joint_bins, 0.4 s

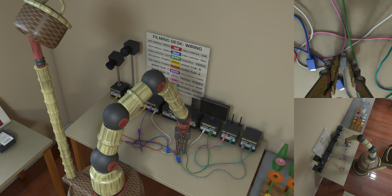R joints 18 21 38 94 0 27 -43, 533 -161 887, 0 0 -100, 42 -91 0, 24. Torso joints 296. Base. Camera -595 -626 2271, 66 41 -63, 52 -85 -1

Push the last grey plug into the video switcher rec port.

129 127 128 129 128 128 128 49 128 128 128 128
